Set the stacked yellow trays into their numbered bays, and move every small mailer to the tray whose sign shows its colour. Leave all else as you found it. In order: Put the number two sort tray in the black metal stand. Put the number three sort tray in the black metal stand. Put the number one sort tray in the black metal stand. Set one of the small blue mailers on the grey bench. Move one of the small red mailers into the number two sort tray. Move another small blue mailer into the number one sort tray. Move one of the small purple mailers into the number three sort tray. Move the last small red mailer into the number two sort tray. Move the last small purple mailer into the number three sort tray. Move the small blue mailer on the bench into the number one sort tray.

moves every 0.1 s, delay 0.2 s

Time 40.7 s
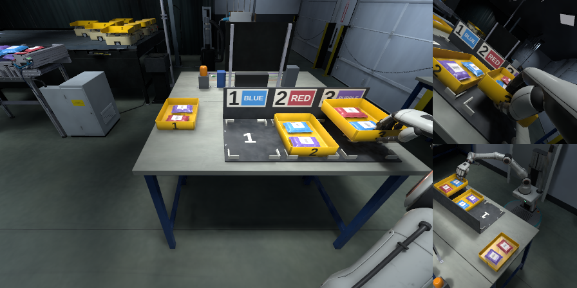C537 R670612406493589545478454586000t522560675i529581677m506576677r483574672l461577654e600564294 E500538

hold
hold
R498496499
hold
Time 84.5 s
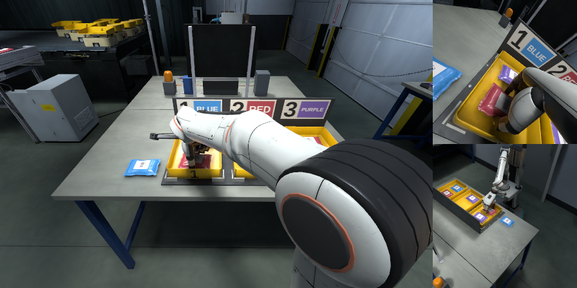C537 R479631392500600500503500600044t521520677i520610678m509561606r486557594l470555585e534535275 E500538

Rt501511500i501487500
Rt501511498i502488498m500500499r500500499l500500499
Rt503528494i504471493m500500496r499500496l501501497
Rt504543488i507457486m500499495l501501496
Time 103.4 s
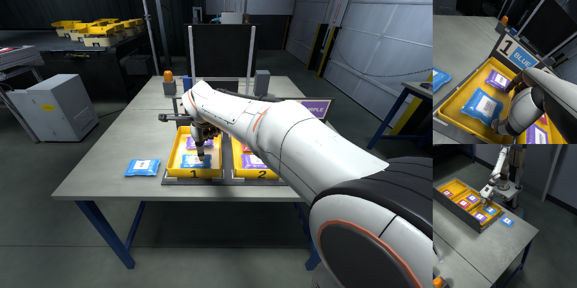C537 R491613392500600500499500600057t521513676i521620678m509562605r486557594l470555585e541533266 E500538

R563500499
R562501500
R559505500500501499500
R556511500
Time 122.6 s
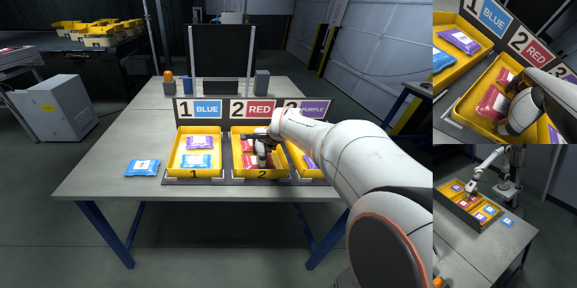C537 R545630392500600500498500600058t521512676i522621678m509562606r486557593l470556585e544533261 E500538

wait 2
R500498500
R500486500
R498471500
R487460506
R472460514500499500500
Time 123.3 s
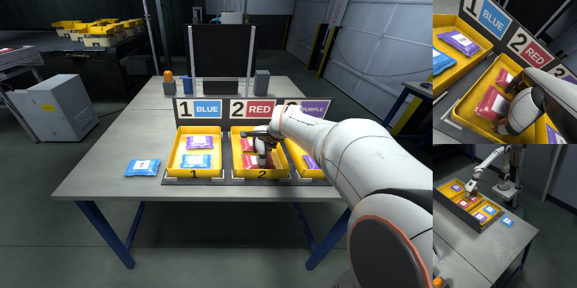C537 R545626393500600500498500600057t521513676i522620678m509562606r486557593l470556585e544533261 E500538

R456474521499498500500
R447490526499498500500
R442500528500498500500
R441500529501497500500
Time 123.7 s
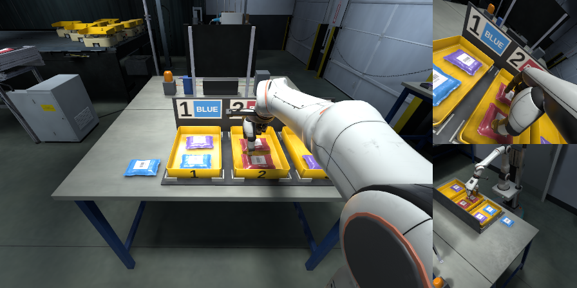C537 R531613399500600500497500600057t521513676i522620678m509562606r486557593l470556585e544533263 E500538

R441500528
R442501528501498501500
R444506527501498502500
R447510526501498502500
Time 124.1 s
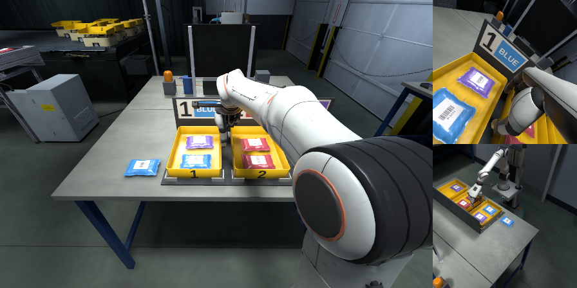C537 R505613411501600499494501600057t521513676i522620678m509562606r486557593l470556585e539535278 E500538

R457513521
R470512514
R485507507
R496502502
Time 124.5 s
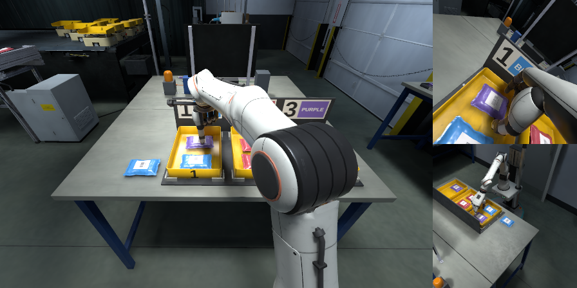C537 R484617421501600499492501600057t521513676i522620678m509562606r486557593l470556585e531541293 E500538

R501499499
hold
hold
hold
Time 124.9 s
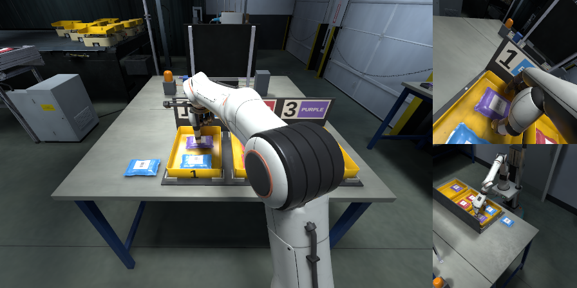C537 R481619422500600500492500600057t521513676i522620678m509562606r486557593l470556585e529542295 E500538

R502498499
hold
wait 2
R500508499500498500500t500495500i500505500
R499517498500496500500t500494500i500506500
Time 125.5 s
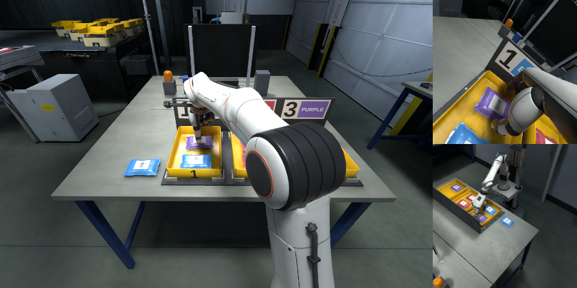C537 R482618423500600500492500600057t521513676i522620678m509562606r486557593l470556585e529542295 E500538

R499523498500497500500
R500522498
R500520499
R501515499
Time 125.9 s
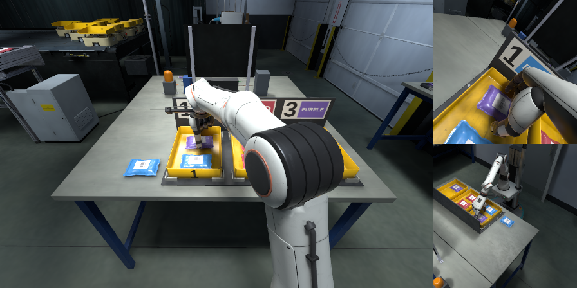C537 R481625422500600500488500599065t521508676i522626678m509562606r486557593l470556585e529542296 E500538

R501508499
hold
R501500499
hold
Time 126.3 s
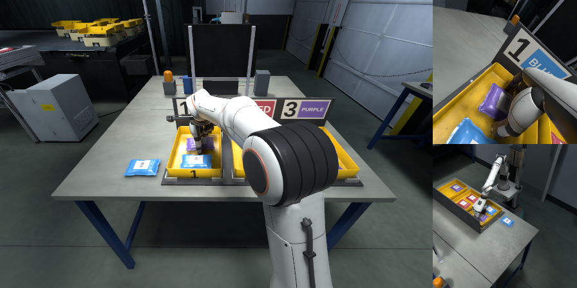C537 R481632422500600500488500599066t521507676i521626678m509562606r486557593l470556585e528543297 E500538

Rt501504500i500497500
Rt501510500i500491500
Rt500514500i500488500
Rt500513500i500488500
Rt500512500i500488500
R501501499t500510500i500488500
Rt500510500i500488500
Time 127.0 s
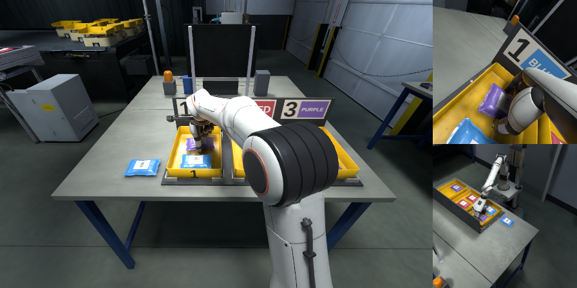C537 R481631422500600500488500599052t521517676i521617678m509562606r486557593l470556585e528543297 E500538

Rt500510500i500488500
Rt500511500i500487500
Rt500511500i500486500
Rt501507499i502490498m500500499
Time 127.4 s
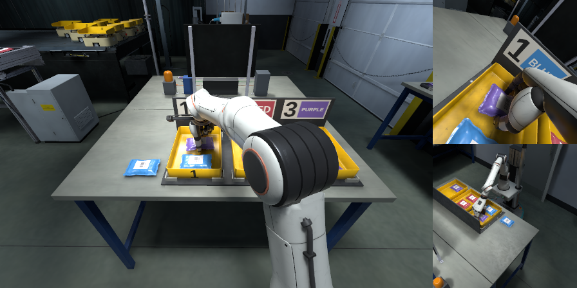C537 R481631422500600500488500599041t521523677i521608678m509562606r486557593l470556585e528543297 E500538

Rt502525495i504473494m500500496r500501497l501500497
Rt503541489i506459487m500499495r500500496
Rt504545486i505459485m500500495r500500496l501501496
R501499499t503533488i504472488m500500496r500500496l501501496
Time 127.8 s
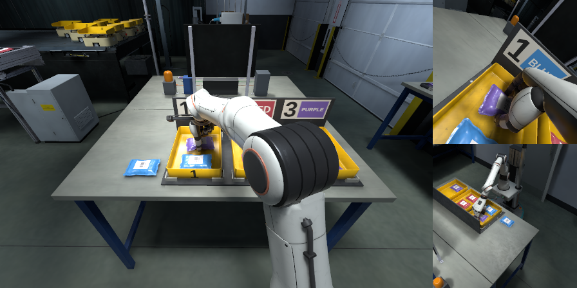C537 R481631422500600500488500599031t521528677i522598678m509562604r486557593l470556584e528543297 E500538

R501488499t503525490i504481492m500500496r500500496
R501478499t502524491m500500496r500501496l500501497
R501469499t502526490i503479491m500500496r500501496l500500497
R501465499t502527489i500478490m500500496r499501496l500501497
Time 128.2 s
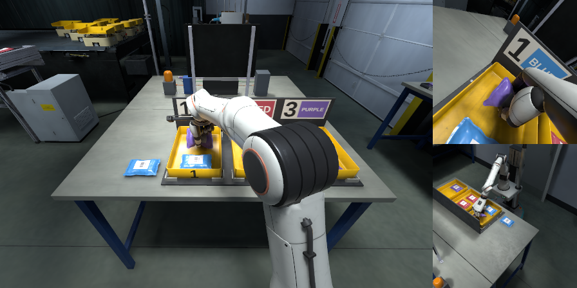C537 R481631422500600500488500599000t523552672i525574671m509562597r486557587l470557579e529543296 E500538

R501466499m500500496r499501496l500501497
R501471499t505526490i493482492m500501496r499501497l500501497
R501484499t509529489i500475488r500501497l500501497
Ri502473488m500501498r500502498l500501498
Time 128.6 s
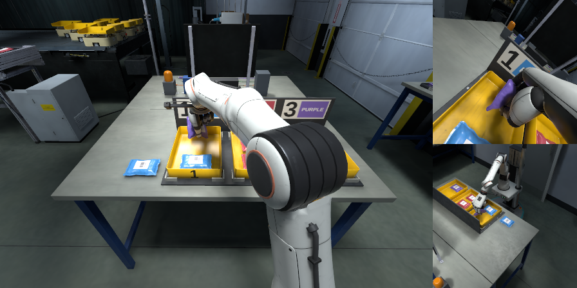C537 R481617422500600500488500599000t517554672i529573673m509562592r486558583l470558575e529542294 E500538

Rt509530488i503472487
Rt509532487i504471486r499502499
Rt509533487i504470485
hold
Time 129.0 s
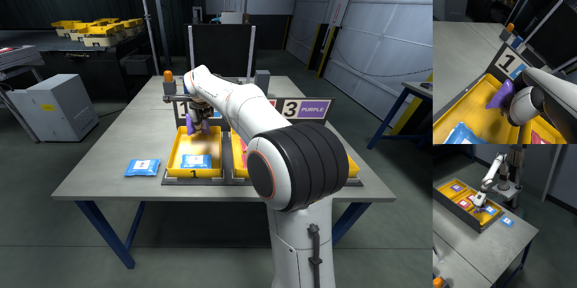C537 R481613422500600500488500599000t516554673i526574675m511564588r486560580l469560572e530542294 E500538

Rt510534486i505470485
Rt510533487
Rt510532487i504471486
Rt510530488i504472487
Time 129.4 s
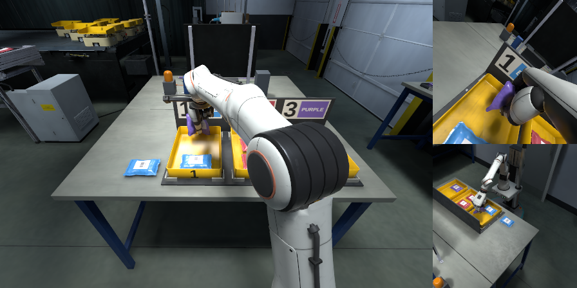C537 R481613422500600500488500599000t515554674i526573675m511564588r485560579l469560572e530542294 E500538

R508495499t509529489i503474488
R521488499t509526491i503475489m498501501
R538484499t508524492i502478490
R554484499t508522493i501480492
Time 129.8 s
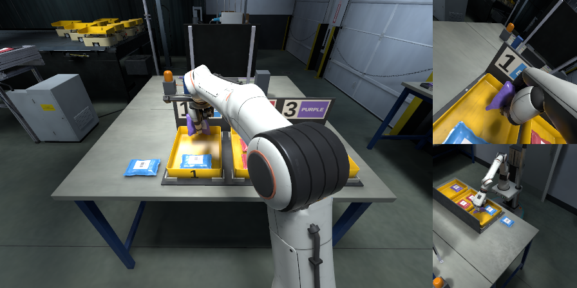C537 R482613422500600500488500599000t516554674i526574676m511563588r485560579l469560572e530541294 E500538

R563487500500501500500t507519494i499483493
R565493499500502500500t506516495i497486494
R566498499t506514496i500487495
R567499499500502499500t506512497i501489496
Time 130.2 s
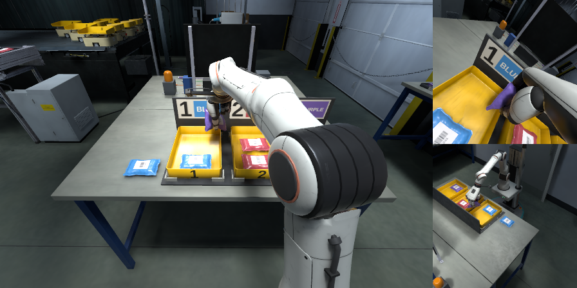C537 R503607423500600500488500599000t516554675i526575677m510564588r485560579l469560572e537539290 E500538

R566499499t505511497i500490497
R565499498499502499500i500491497
R565499499499502500500t504511497i500491497
R565499499500502500500t503509498i499492497
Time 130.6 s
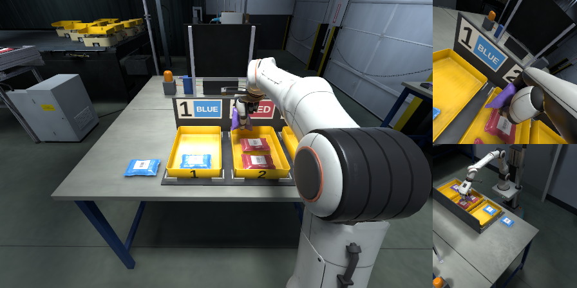C537 R532607423500600500491499600000t519551676i525575677m510564588r485560579l469560572e543538287 E500538

R567499499500502499500t503508498i499493498
R565499499500502499500
R565499499500503499500t502508498i499494498
R566499499t502507498m499500502
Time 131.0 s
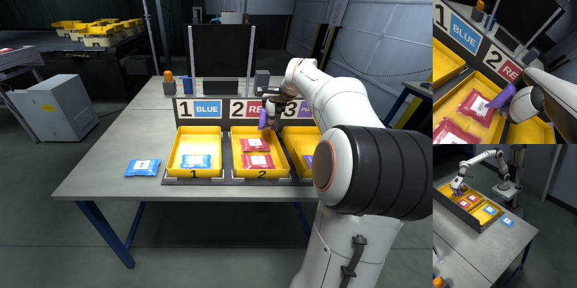C537 R560606424499600500493500600000t519550676i525577678m510564588r485560579l469560572e550539289 E500538

R565499499500502499500t502506499i499495499m499499503r500500501l501499501
R566500499500502499500t502505499i499496499m499499505r500500503l501499502
R558510498500502499500m499499505r500499504l501498503
R545529498m499500505r500499504l501499503
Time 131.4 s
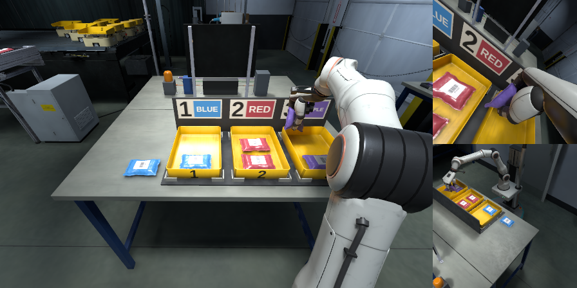C537 R589606424499600500496500600000t520550677i525578678m510563588r485560580l469560572e558542295 E500538

R527541499t501506499i499495499m499500506r500499504l501499503
R511543499501501499500t501505499i500496499m499500506r500499504l501499503
R501535499i500496499m499500506r500499504l501499503
R498526499m499500505r500499503l501499503
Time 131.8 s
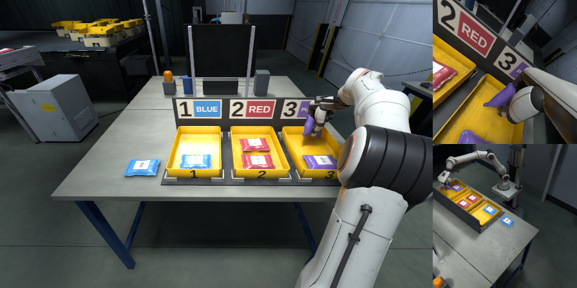C537 R610620424499600499498501600002t521548678i523579679m510562594r486559585l469558577e567547301 E500538

R498516500m500500504r500499503l501499503
Rm500500504
R499501499r500500502l500500502
Rm500500503
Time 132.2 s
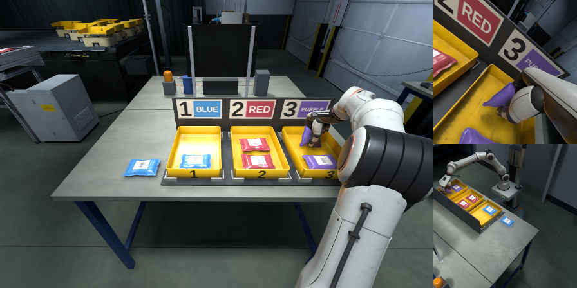C537 R610630425500600500498500600002t521548678i523579679m509562598r486558589l470556580e567548301 E500538

Rm500500503
R499499499
Rr500500501
R498499499
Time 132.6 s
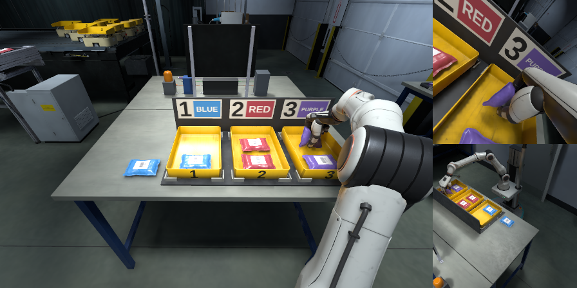C537 R609630425500600500499500600002t521548678i523580679m509561601r486558591l470556582e567548301 E500538

R497499499i500496499
Rm500500503l501500501
hold
hold
hold
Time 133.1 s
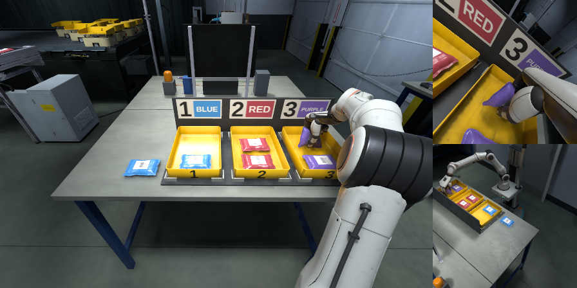C537 R609630424500600500499500600002t521548678i523580679m509561601r486558592l470556582e567547301 E500538

hold
hold
hold
hold
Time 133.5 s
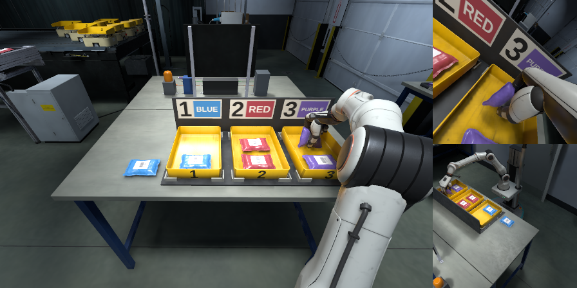C537 R609630424500600500499500600002t521548678i523580679m509561602r486558592l470556583e567547301 E500538

hold
Rt500501500i500500499
R500498499t500485500i499518501m500501503r500499501
Rt500470500i498533500r500499502l500499501
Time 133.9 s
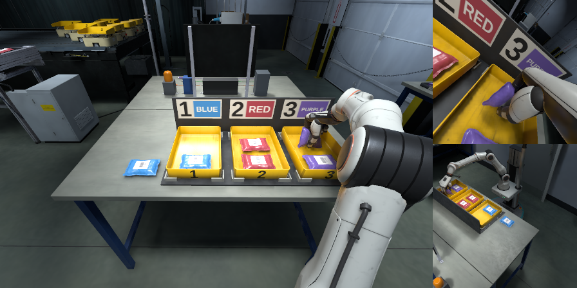C537 R609630424500600500499500600003t521547678i523581679m509561602r486558592l470556583e567547301 E500538

Rt500470498i499528499
Rt500475497i499528496m499500502l500500501
Rt500490498i500513498m499500501
Rt500498500i500506500
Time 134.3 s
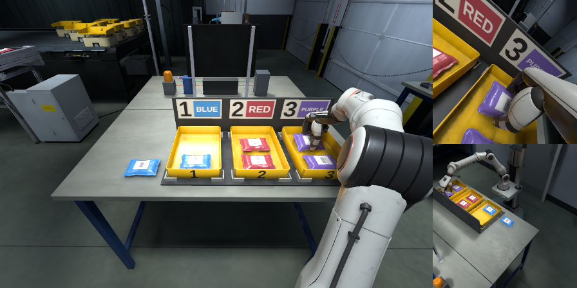C537 R609630424500600500499500600048t521518677i521611679m509562605r486557594l470555584e567547301 E500538

Ri500499501
hold
Ri500499500
hold
hold
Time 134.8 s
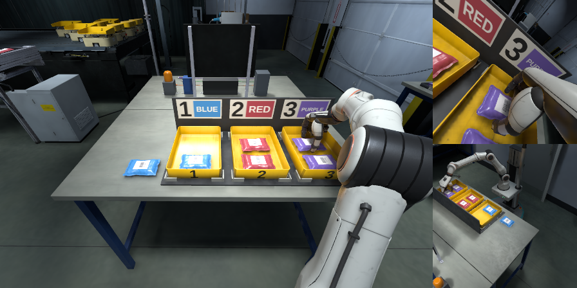C537 R609630424500600500499500600058t521513677i521620678m508562606r486557594l470556584e567547301 E500538

R499490499
R499475499
R489463497
R474459494
R456468492
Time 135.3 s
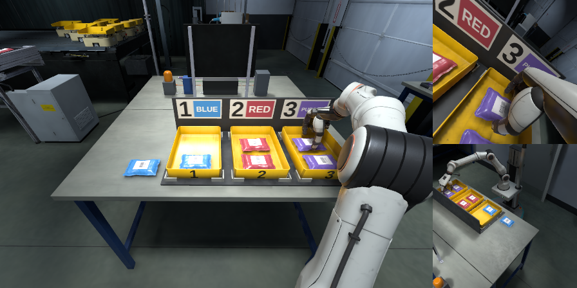C537 R608623424500600501499499600057t521513677i521620678m508562606r486557594l470556584e566547300 E500538

R444485489
R437497488
R438499488
R437498487
